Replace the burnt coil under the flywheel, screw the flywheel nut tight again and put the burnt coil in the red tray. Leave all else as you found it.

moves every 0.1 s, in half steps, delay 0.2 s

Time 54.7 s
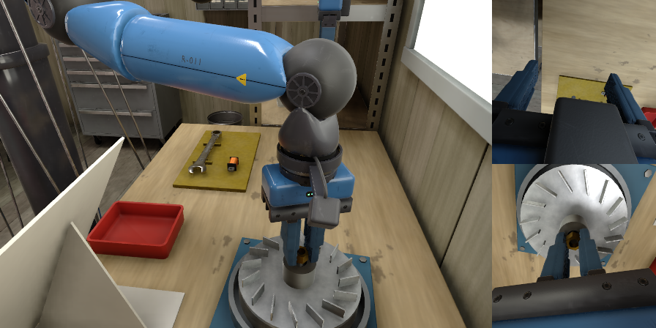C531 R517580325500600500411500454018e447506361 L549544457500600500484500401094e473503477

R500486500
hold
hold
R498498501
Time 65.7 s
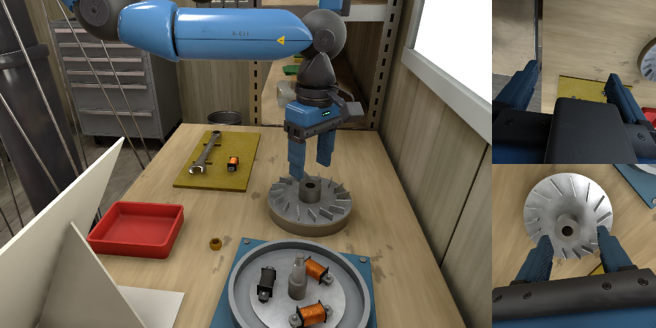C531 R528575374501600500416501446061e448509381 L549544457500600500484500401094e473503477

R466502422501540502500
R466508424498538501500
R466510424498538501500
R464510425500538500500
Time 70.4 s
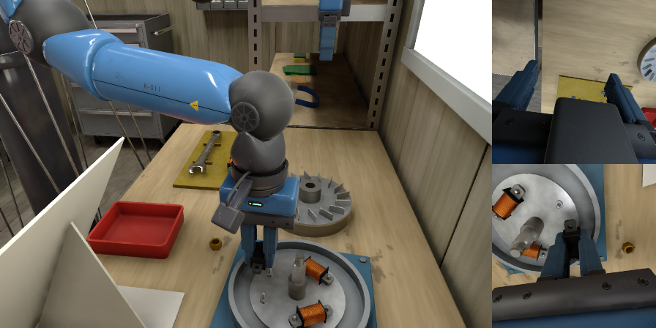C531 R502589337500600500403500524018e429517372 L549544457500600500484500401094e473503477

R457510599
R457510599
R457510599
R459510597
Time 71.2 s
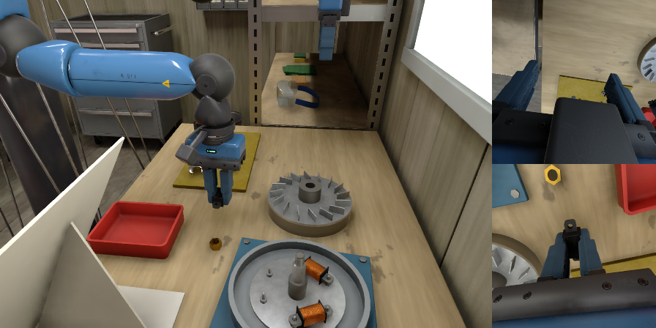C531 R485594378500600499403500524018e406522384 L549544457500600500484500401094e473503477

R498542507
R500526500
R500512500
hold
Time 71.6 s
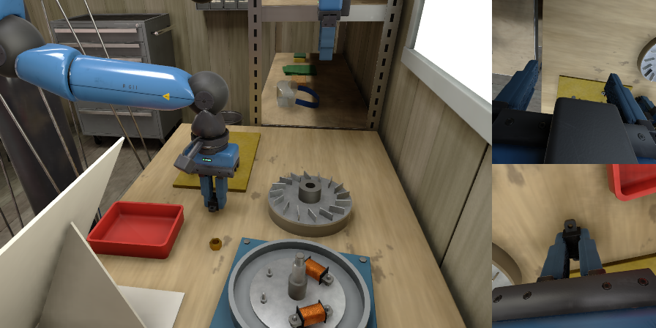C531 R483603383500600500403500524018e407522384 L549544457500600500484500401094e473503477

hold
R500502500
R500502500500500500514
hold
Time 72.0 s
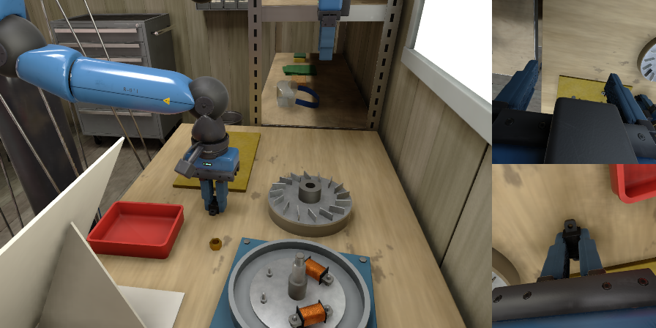C531 R483604383500600500403500524018e407522384 L549544457500600500484500401094e473503477

hold
hold
R500498500
R500484500
R501470502
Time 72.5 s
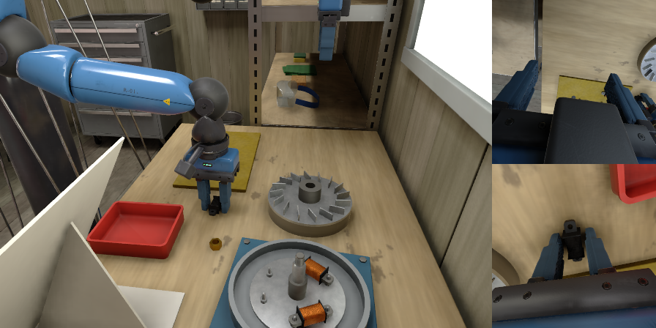C531 R483604383500600500403500524032e407522384 L549544457500600500484500401094e473503477

R501456512
R504450528500498500500
R510464551500496500500
R515484575501496502500
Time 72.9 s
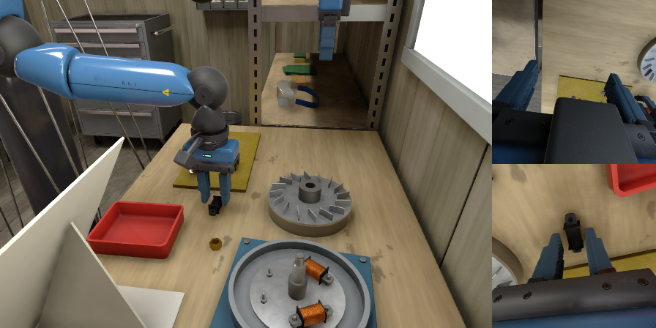C531 R484597385500600500403500524032e405522384 L549544457500600500484500401094e473503477

R520494592501494502500
R520494600500492500500
R520496600500492500500
R517496591502494499500
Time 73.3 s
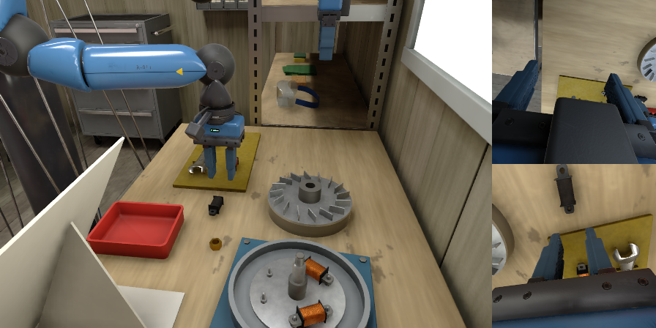C531 R487593402500600499402500519032e411522387 L549544457500600500484500401094e473503477

R513496569502496499500
R508498543
R504498520
hold
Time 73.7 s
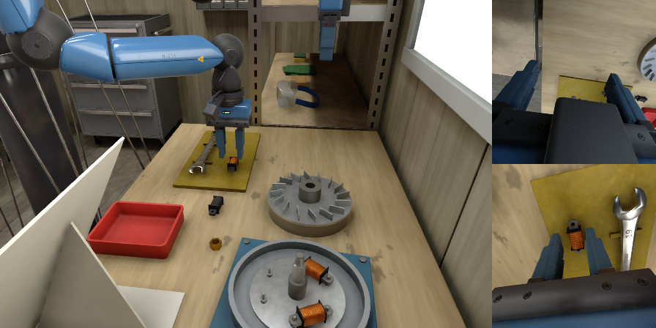C531 R491592419500600499401500515032e418521391 L549544457500600500484500401094e473503477

hold
hold
R499500498500498500500
R499506496
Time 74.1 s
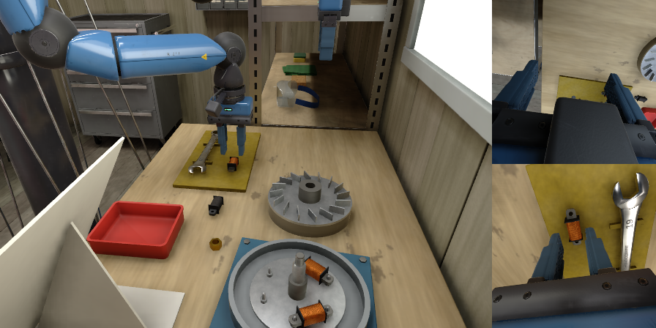C531 R491592421500600500401500516032e418520391 L549544457500600500484500401094e473503477

R499526496
R498544499
R500542500
R500528500
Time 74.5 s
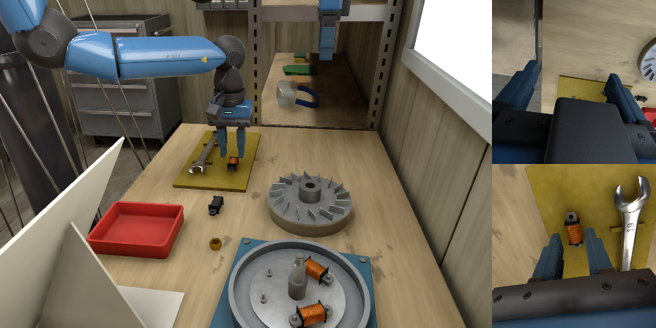C531 R491598420500600500401500515032e419520391 L549544457500600500484500401094e473503477

R500514500
hold
hold
hold
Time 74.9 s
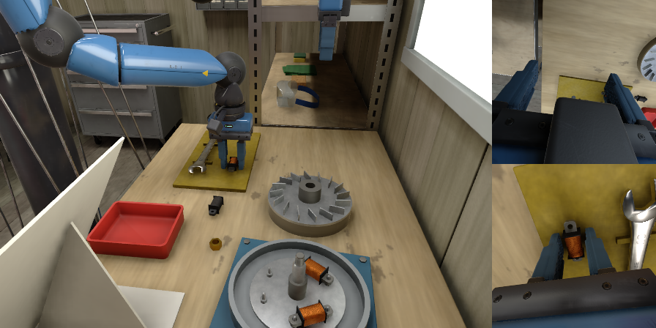C531 R491602420500600500401500515032e420520392 L549544457500600500484500401094e473503477

R500500500500500500468
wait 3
R498498501
hold
hold
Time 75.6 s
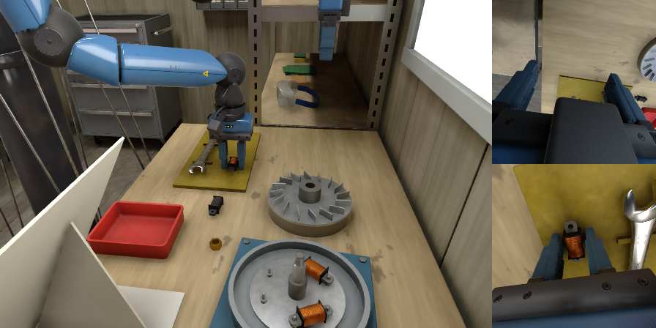C531 R491602420500600500401500515032e420520392 L549544457500600500484500401094e473503477

hold
hold
hold
R500492500
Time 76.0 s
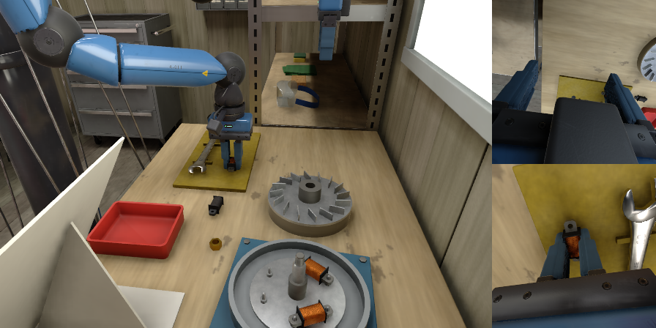C531 R491602420500600500401500515018e420520392 L549544457500600500484500401094e473503477

R500478500
R501462496
R503446487
R505448467500502500500
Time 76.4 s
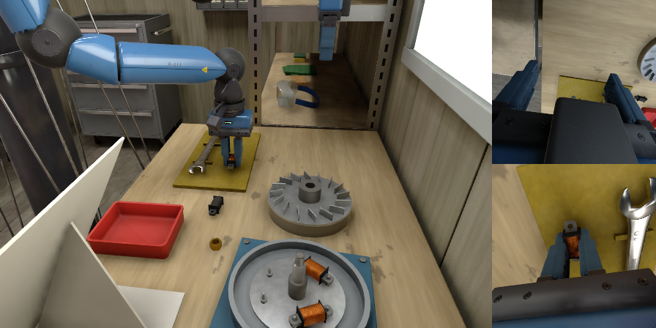C531 R491597420500600500401500515018e418520391 L549544457500600500484500401094e473503477

R509468443
R513486421500502500500
R517492406500502500500
R517492398498504501500
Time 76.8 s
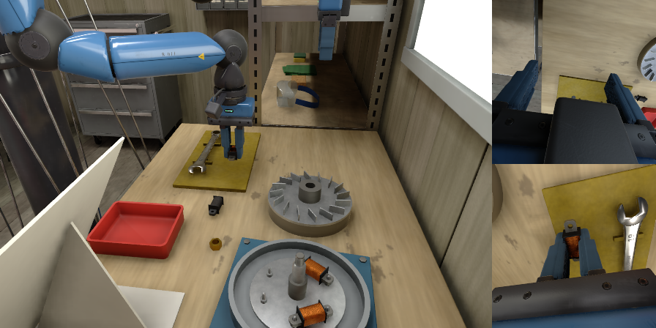C531 R493589406500600500401500516018e416521388 L549544457500600500484500401094e473503477

R516492396498504501500
R518492395
R518492395498502501500
R519492397498504501500
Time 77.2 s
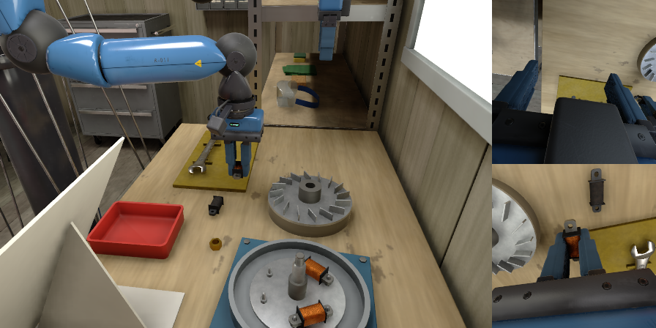C531 R497588385500600501402500518018e417521384 L549544457500600500484500401094e473503477

R519492397
R516492396499502498500
R518492395499504498500
R518492395498504501500
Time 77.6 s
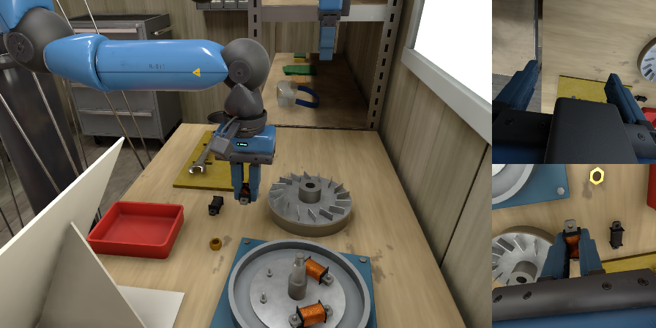C531 R500586362500600501402500520018e423520380 L549544457500600500484500401094e473503477

R518490395
R518492401498502501500
R516494410498504501500
R512506426
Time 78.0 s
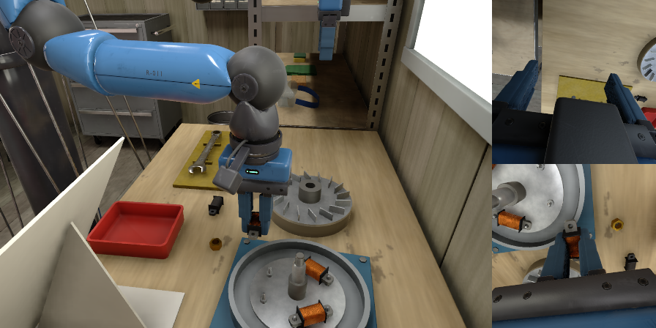C531 R504585340500600500403500522018e432516371 L549544457500600500484500401094e473503477

R509528450499502498500
R504540472
R501536489
R499524498
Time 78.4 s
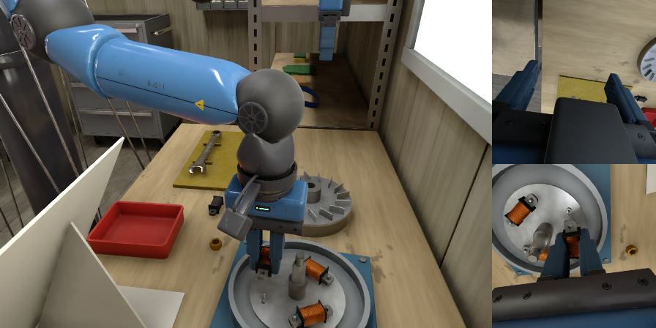C531 R506590327500600500403500524018e438512364 L549544457500600500484500401094e473503477

R499510502
hold
hold
hold
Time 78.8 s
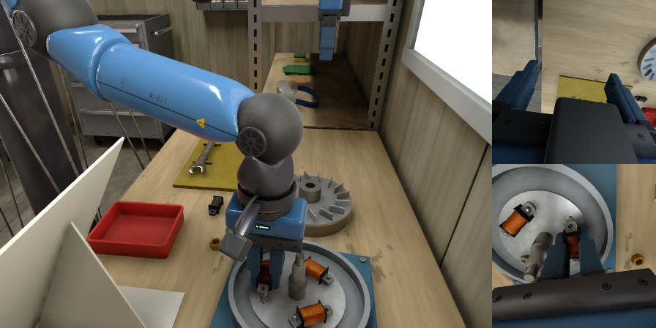C531 R506593327500600500403500524018e439512364 L549544457500600500484500401094e473503477

R500508500
R500518500
R502520499
R500518500
R500510500
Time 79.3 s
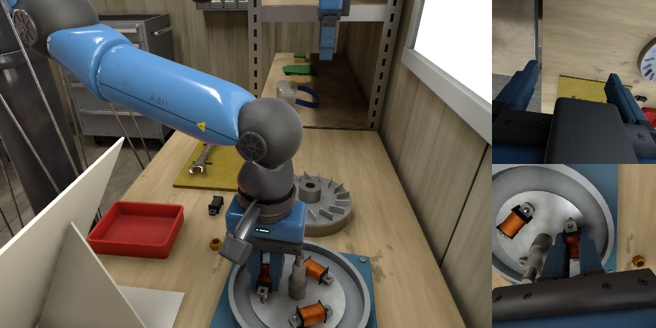C531 R506596327500600500403500524018e440511363 L549544457500600500484500401094e473503477

hold
R498502501
hold
R498502501500500500510
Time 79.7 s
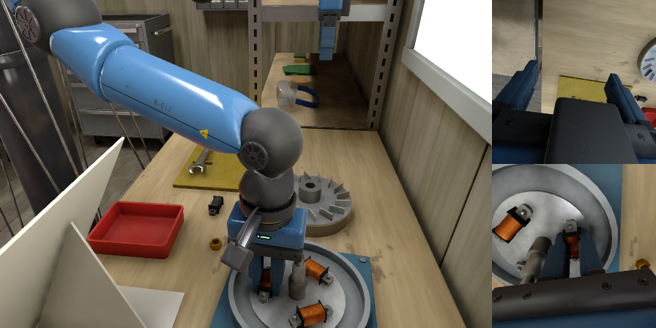C531 R507597327500600500403500524018e441511363 L549544457500600500484500401094e473503477

hold
hold
hold
R500498500
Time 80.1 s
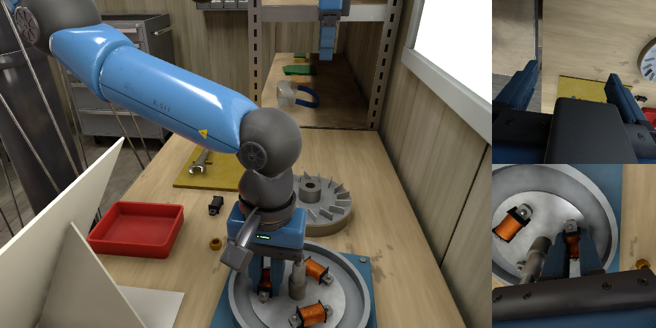C531 R506598328500600500403500524028e440511363 L549544457500600500484500401094e473503477

R500486500
R500468500
R500442500
R501418502501498502500
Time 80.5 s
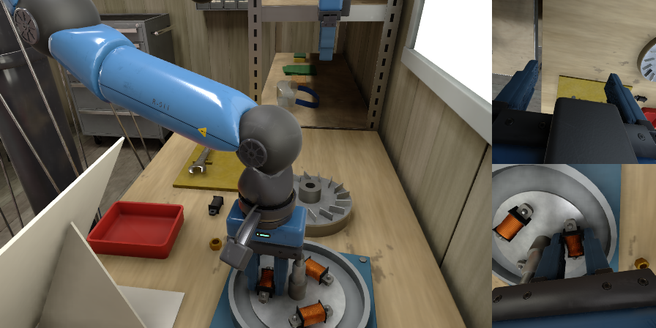C531 R506595327500600500403500524028e439512364 L549544457500600500484500401094e473503477

R505412511501494502500
R515420523500488500532
R529450544500476500500
R542482561501468502500
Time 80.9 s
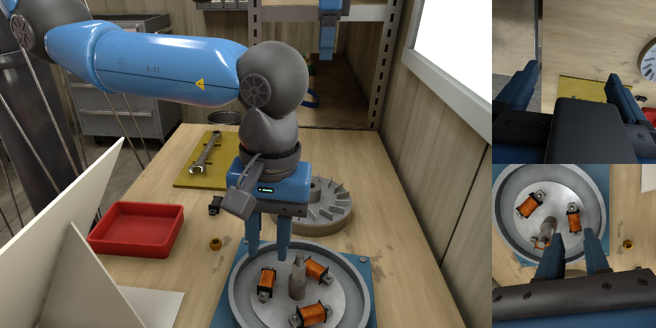C531 R508577330500600500402501519028e437513366 L549544457500600500484500401094e473503477

R544504569501464502500
R542514569500464500500
R539518570502464499500
R534516569502464499500
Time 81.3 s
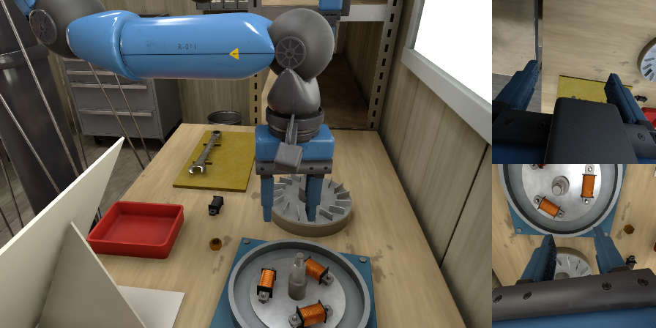C531 R518577346500600500401499490060e442512370 L549544457500600500484500401094e473503477

R531516572500464500500
R530518575499464498500
R527518573499464498500
R523518575502464499500
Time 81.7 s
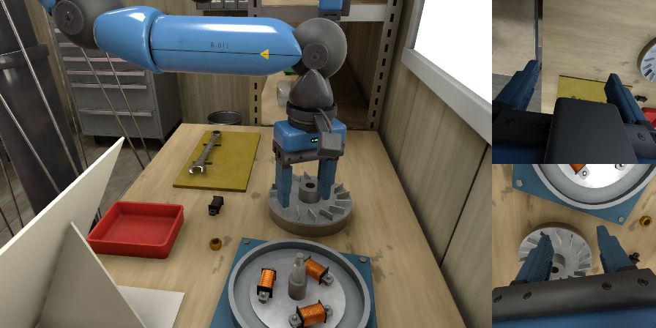C531 R525581362500600499407500463060e447509375 L549544457500600500484500401094e473503477

R521516575502464499500
R518514572500466500500
R511512555500474500500
R508508537502484499500
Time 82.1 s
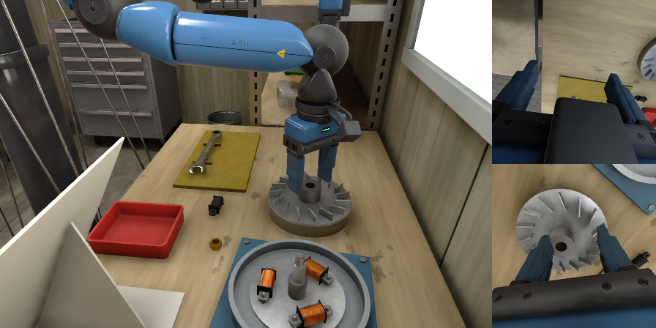C531 R529584376500600500419499442060e452507381 L549544457500600500484500401094e473503477

R503504518
R499500504500498500500
hold
hold
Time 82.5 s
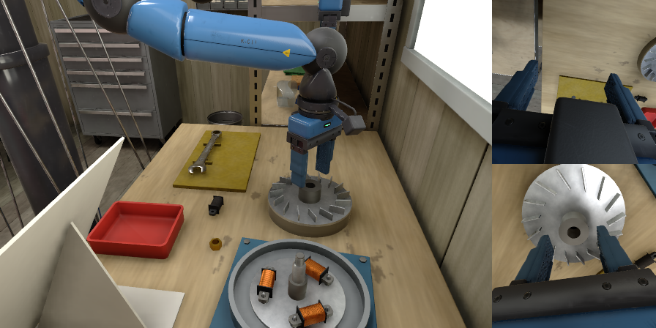C531 R530585381500600500423500436060e453506383 L549544457500600500484500401094e473503477

R502504499
R501510498
R501530498
R500546500
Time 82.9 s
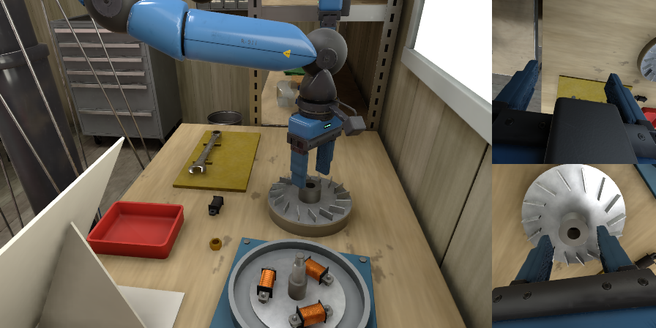C531 R531586381500600500423500436060e454505383 L549544457500600500484500401094e473503477

R500542500
R500530500
R500516500
hold
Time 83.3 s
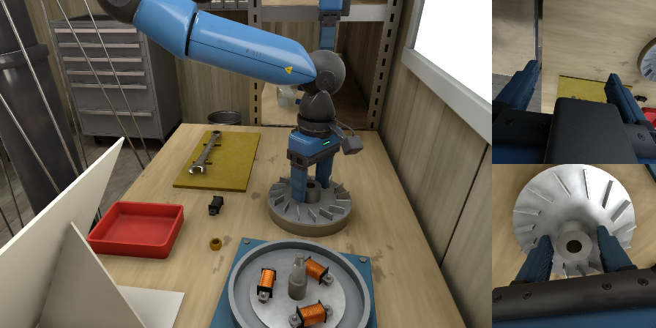C531 R531595381499600500423500436060e459502383 L549544457500600500484500401094e473503477

hold
hold
hold
hold
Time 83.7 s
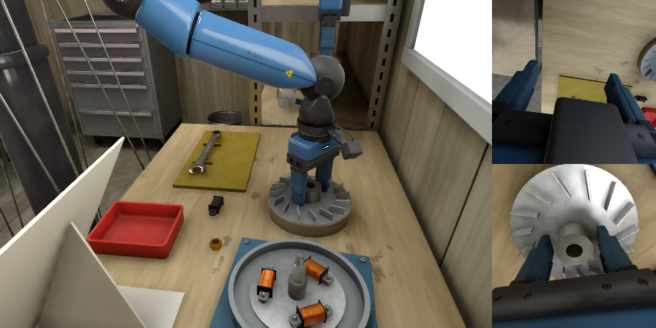C531 R531596381500600500423500436060e460501383 L549544457500600500484500401094e473503477

R500498500500500500460
R498498501500500500460
R498500501500500500460
hold
R500498500500500500460
